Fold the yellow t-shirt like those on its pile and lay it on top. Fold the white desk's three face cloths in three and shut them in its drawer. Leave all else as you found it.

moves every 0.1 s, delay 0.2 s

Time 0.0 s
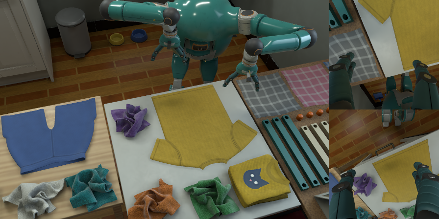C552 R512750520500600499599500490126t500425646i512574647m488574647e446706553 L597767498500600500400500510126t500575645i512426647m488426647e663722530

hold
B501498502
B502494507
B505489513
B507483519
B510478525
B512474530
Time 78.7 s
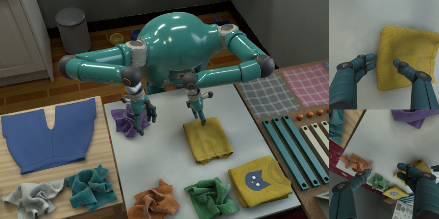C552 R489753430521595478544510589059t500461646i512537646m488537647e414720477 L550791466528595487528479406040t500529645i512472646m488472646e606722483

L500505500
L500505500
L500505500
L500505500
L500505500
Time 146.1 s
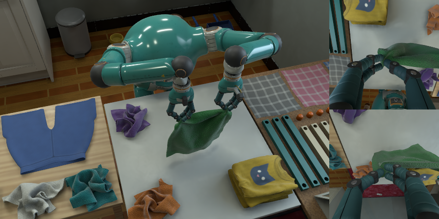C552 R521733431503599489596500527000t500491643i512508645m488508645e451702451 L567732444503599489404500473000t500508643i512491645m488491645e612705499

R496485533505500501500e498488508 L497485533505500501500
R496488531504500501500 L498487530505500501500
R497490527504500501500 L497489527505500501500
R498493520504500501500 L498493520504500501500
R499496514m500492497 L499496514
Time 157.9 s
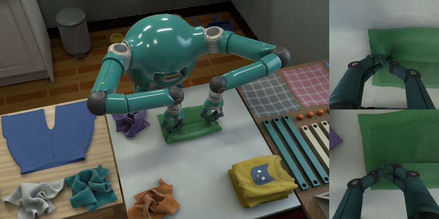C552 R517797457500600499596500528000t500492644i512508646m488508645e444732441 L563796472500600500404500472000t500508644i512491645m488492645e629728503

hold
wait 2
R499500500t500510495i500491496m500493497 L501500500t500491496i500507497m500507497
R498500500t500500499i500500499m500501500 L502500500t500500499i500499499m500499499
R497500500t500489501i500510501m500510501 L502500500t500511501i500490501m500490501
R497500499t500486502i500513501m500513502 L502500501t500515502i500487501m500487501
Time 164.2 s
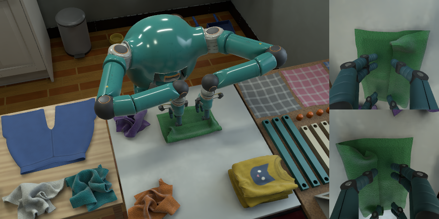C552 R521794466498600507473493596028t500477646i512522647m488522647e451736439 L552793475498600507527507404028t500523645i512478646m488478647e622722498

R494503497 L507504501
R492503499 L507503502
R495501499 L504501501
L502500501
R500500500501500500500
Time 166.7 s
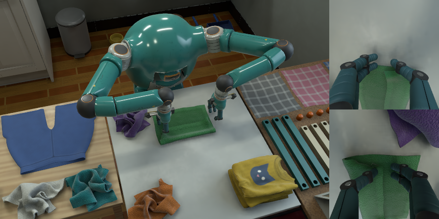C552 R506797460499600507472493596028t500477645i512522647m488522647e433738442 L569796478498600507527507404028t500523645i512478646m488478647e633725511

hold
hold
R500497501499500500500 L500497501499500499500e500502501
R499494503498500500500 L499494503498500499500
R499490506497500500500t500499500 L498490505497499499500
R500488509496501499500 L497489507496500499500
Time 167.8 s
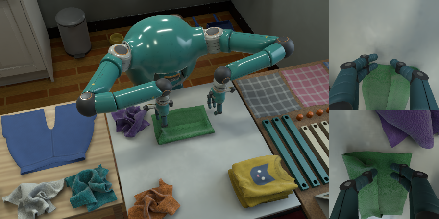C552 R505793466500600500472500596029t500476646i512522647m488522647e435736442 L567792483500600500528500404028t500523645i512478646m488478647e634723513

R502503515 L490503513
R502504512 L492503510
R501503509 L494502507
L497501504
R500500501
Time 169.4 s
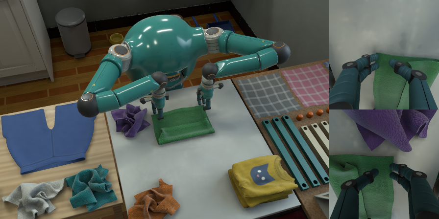C552 R500796477500600500473500596024t500479645i512520646m488520647e434736442 L555795490500600500527500404022t500520645i512480647m488481647e626722503

hold
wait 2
R500501499 L500501500
R500503498 L500503499
R500505498 L500505499
R501505497 L501505499
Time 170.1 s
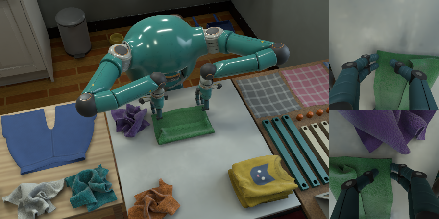C552 R500796477500600501473499596024t500479645i512520646m488520647e433737442 L554795490500600500527500404023t500521645i512480647m488480647e626722502

R501505497 L501505499
R500505499 L500505500
R500505500 L499505500
R500504500 L500504500
R500500500 L500499500
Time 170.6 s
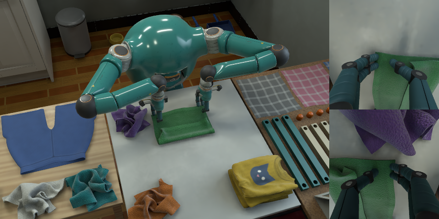C552 R500799475500600501473499596024t500479645i512520646m488520647e432739442 L554798490500600500527500404023t500521645i512480647m488480647e626724501

Lt500501500
Rm500501500
hold
R500500500
Ri500500501
Rm500501500
R500501500 L500501500
R500502500 L500502500
L500503500
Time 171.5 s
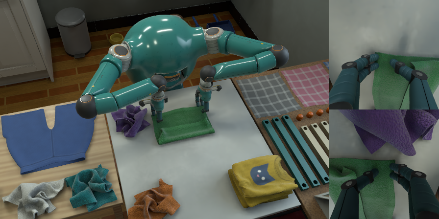C552 R500799476500600501473499596024t500479645i512520647m488520647e432739442 L554798490500600500527500404024t500521645i512480646m488480647e626724501

hold
R500502499 L500502499
R501502498t500501500i500499500 L501502498
R501502497t500506498i500495498m500496499 L501502497t500495499i500504499m500504499
R501502497t500510497i500491497m500492498 L501502497t500491497i500508498m500508498
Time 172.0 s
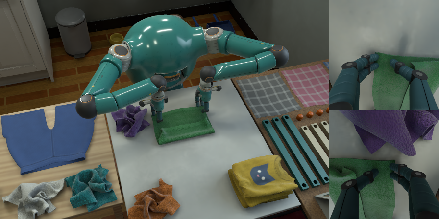C552 R500799475500600501473499596024t500479645i512520647m488520646e432739442 L554799490500600500527500404023t500521645i512480646m488480647e626724501

R500502497t500512496i500489497m500490497 L501502497t500488496i500510497m500510497
R500501498m500492498 L501502497i500508498m500509498
R500501498t500506498i500494499m500494499 Lt500494498i500506498
R501501498t500505499i500495499m500495499 L500501498t500496499i500505499m500505499
R501501497 L501501497t500496499m500504499
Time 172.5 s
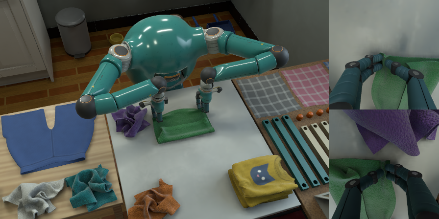C552 R500800474500600501473499596001t500491642i512509644m488510644e432739442 L555799488500600500527500404001t500509641i512490644m488490644e626725501

R501502497t500505499i500495499m500496499 L501501497m500504499
R500502497t500505498m500495499 L501502498t500496499i500504499m500504499
R500502498t500505498i500494498 L500502498
Lt500496499m500505499
Rt500506498i500493498 L501502498t500495499
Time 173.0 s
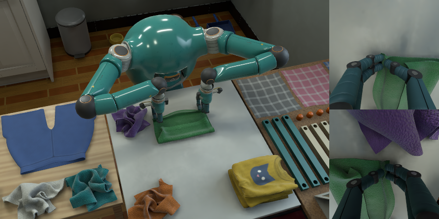C552 R500800473500600500473500596000t500492642i512509645m488509644e432740442 L555799487500600500527500404000t500508642i512491644m488491644e626725501

hold
Li500505499m500506498
Rm500494499 Lt500495498
R500502499 Li500506499
Rt500507497m500494498 Lm500507498
Ri500492498 L500502499i500506498
Rm500494498 Lt500494498
hold
Lm500507498
Li500506498
R500502499
R500500498m500494498 L501499499501500500500
R501496498502500501500t500508497 L501496498502499501500t500493497
R501492497503500501500 L501492496503499501500i500507498m500508497
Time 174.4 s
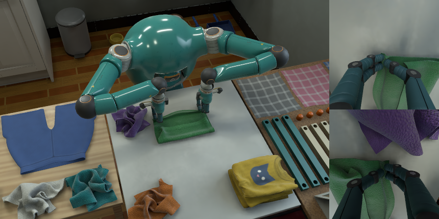C552 R501799473500600501473499596000t500492643i512508646m488509645e432739442 L555799487500600501527501404000t500507643i512492645m488492645e626725501

R501489496504500501500m500494498 L501489496504500501500
R501488495505500501500m500493497 L501487495505500501500
R502488493506500501500t500508496i500492496 L501487493506500502500t500492497i500507497
R503488491507500502500 L502487490507500502500
R503489489508500502500 L503489489508500502500m500508497
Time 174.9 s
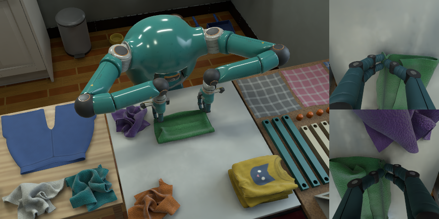C552 R501794470497600509473491596000t500492643i512508646m488508645e431738443 L555793484497600509528510404000t500507643i512493645m488492645e627724503

R503490487508500502500i500492497 L503491487508500502500
R503492486508500502500 L503492486508500502500
R503495487508500502500 L503495486508500502500t500492496
R504498487509500502500 L503498487508500502500
R503500487508500502500 L503500487508500502500
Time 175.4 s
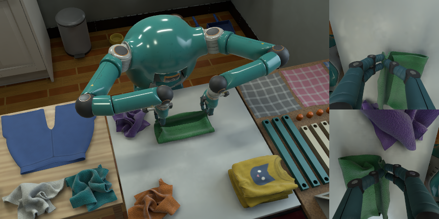C552 R503789464493597524474475593000t500492643i512508646m488508645e433738442 L557788478493597524527525407000t500507643i512493646m488492646e626725501

R503501488508500502500 L503502488508500502500
R503502489508500502500e506502498 L503502489508500502500
R503503488508500502500e507502498 L503503488508500502500
R503503488508500502500e509506497 L503504488508500502500
R503505489508500502500 L503505489508500502500
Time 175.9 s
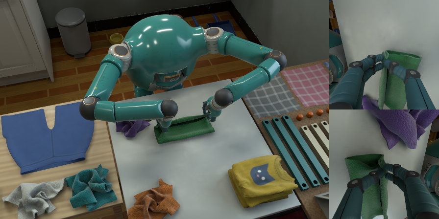C552 R505789458489591539475459588000t500493643i512508646m488508645e437740441 L559788472488591539525541412000t500507643i512493646m488492646e623729496

R503505489507500502500 L503505489508500501500
R503505489507500502500 L503506489508500501500
R503507490507500502500 L502508490507500502500e491505492
R502508492506500501500t500508497 L502508492506500502500e492504492
R501506494504500501500e506503499 L502506494504500501500e495507493
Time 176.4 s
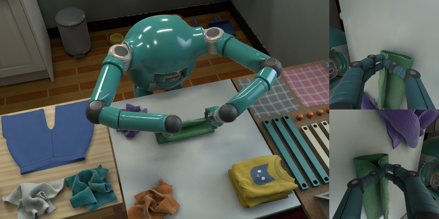C552 R506792452485584552477446581000t500493643i512508646m488508645e443745440 L561792466485584552523555420000t500507643i512492646m488492646e618734491

R501504496503500501500e506497499 L501504496503500500500
Ri500491496 L500501498501500500500
R500501500
hold
L500500500
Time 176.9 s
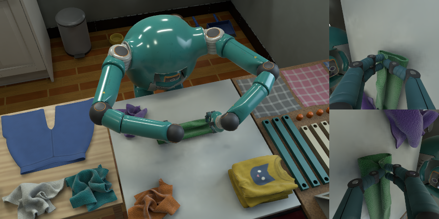C552 R507794450484581556478441578000t500493643i512508646m488509645e445746439 L561793464484581556523559422000t500507643i512492646m488492646e616736489

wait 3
R500499499499500500500t500507497m500493497 L501499499499500500500t500493497
R501497498498500499500t500501499i500498498m500499499 L501497498497500499500t500499499i500501498m500502498
R501496497497500499500t500491502i500507500m500507501 L500496498497500499500t500509501i500492500m500493500
R500496498497499499500i500506500m500505501 L500496498497500499500t500509502i500494501m500494501
R500497498496499499500t500483502i500514501m500513501 L501497498496500499500t500517502i500486501m500486501
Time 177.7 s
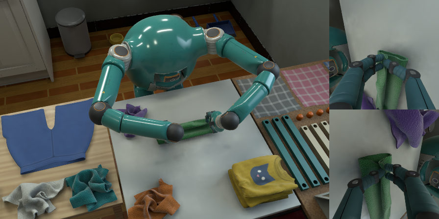C552 R507793450484582555478443579000t500493643i512509646m488509646e444745439 L562793464484582554523557421000t500507643i512492646m488492646e617735489

R501497498495500499500t500481501i500518501m500518501 L501497498495500499500t500519502i500482501m500482501
R501496499494500499500m500515500 L501496499494500499500
R500496499493500498500 L500496499493500499500t500508500
R500496499493500498500 L500496499493500498500
R500496499493500498500 L500496499493500498500
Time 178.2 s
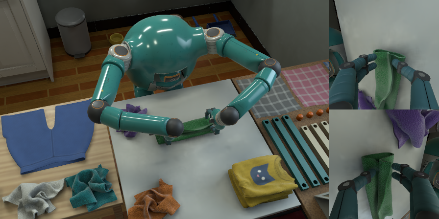C552 R507792449486587548476450583039t500471646i512527647m488527647e443743440 L562791463486587547524549416038t500529646i512473647m488473647e618733491

R501496499493500498500 L500496499493500498500
R500496499493500498500 L500495499493500498500
R500496499492500498500 L501495499492500498500
R500495500492500498500 L500496499492500498500
R500495500493500498500 L500496499493500498500
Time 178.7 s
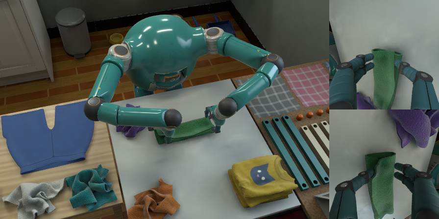C552 R508789448490593535474463589045t500468646i512531647m488530646e440740440 L562789462490593535526537411044t500531645i512470647m488470647e620729494

R500496499493500498500 L500496499493500498500
L500498500
hold
hold
L500500500
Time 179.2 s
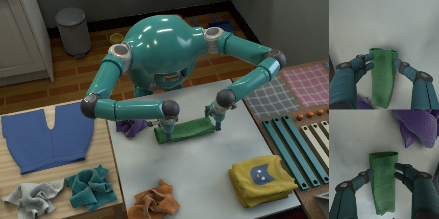C552 R508787447494597523473476593045t500468646i512531647m488530646e437737441 L562787461493597523527524407044t500531645i512470647m488470647e622726496

R500499500499501500500t500494500i500507500m500507500 L500499500t500507500i500493500m500493500
R499497499498503500500t500493500m500508500e497493501 L500497500498501500500t500508500i500492500m500492500
R498493498497505500500 L500495499497501500500
R497489497495507499500 L500492498496500499500
R496487496493510499500 L499490497495500499500
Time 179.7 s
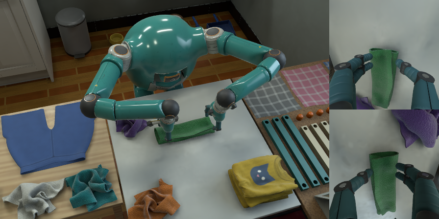C552 R508786447494597522476478594056t500463646i512536647m488536647e436735442 L562786461494597522526523406056t500537645i512464647m488464647e622725497

R495485494491511499500i500501500 L498489495494501499500
R495484492491512499500 L498489494493501498500
R494485491491513499500 L498488493493501498500
R494486490491513499500 L498489492493501498500
R494488489491513499500 L498490491494501499500
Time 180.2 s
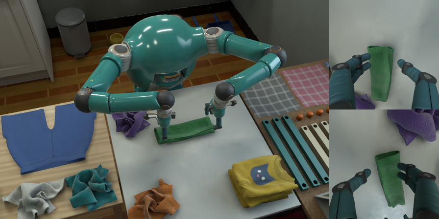C552 R506780444499600509492491599059t500461646i512537647m488538646e432730444 L562781459496599512526513404060t500539645i512462647m488462647e622722498

R494489488491513499500 L497491490494501500500
R495492487492513498500 L497492489494499501500
R494494485494514497500 L497493488495496503500
R494494484496514496500 L496493487495494506500e502496504
R494494483497514496500 L494493486496494507500
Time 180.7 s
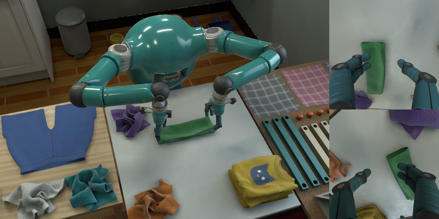C552 R503773436503600491520508598059t500461646i512538647m488538646e426726447 L560775452497600499526500403060t500539645i512462647m488462647e621719498

R493495482497515495500e490496506 L493493485496493508500
R493495480497515495500 L492495484496493508500
R493495479497514496500 L491494482496493508500
R493496478497514496500 L489494480496493508500
R492496476497515495500 L488495479496493507500
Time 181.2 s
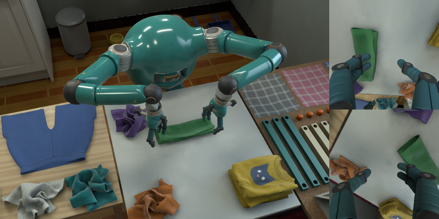C552 R500770426508598485545510589059t500461646i512538647m488538646e422725449 L557772445486599491537497407060t500539645i512462647m488462647e621719499

R492496475497515495500 L487495478496493507500
R493496474497515495500 L485495477496494508500
R493497472496515496500 L484495476496494508500
R492497471496515496500 L484496474496493508500
R492498470497515495500 L483497473496493508500
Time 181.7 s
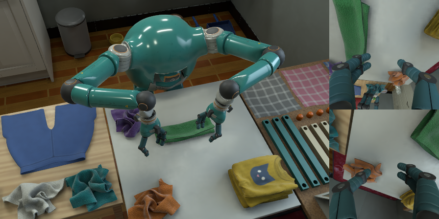C552 R496768413512597477569509572059t500461646i512538647m488538646e420726450 L550769432474595481549496413060t500539645i512462647m488462647e618721495

R492498469497515495500 L482497472496493508500
R492498467497514495500e503498499 L481497471496493508500
R492498466497514495500e504500498 L480497470496493508500
R492498467496514496500e507501496 L480498471496493507500
R492500470497513497500 L482499472496494506500
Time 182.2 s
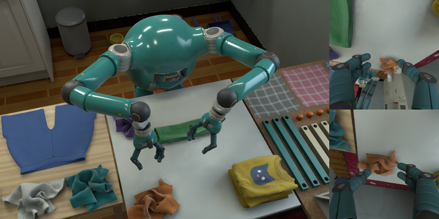C552 R492766395513594469587505550059t500461646i512538647m488538646e420727449 L541766417463588470561498420060t500539645i512462647m488462647e612724489

R493499474497511497500 L485500476496495505500
R496500481498508497500 L488500483497496504500
R497500487499505498500 L492500489498497503500
hold
hold
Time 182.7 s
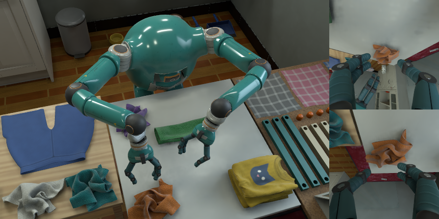C552 R488766379511592462596500528059t500461646i512538647m488538646e425728447 L532766402458581460569500428060t500539645i512462647m488462647e603727482

R500500500499500500500 L500500500
R500500500 L500500500
hold
R500500501t500507500i500493500m500493500
R499503502501499501500t500512500i500488500m500488500
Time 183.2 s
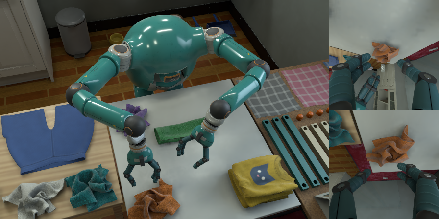C552 R488766378511591461596500527059t500461646i512538647m488538646e424728447 L532766401458581459569500428060t500539645i512462647m488462647e603727482

R497507503502499501500t500512500i500488500m500488500
R496510504503498501500t500511500i500489500m500488500
R495513506504497502500t500504499i500496499m500497499
R494516507504496503500t500502500i500498500m500499500
R493518506505496503500t500503499i500498499m500498499
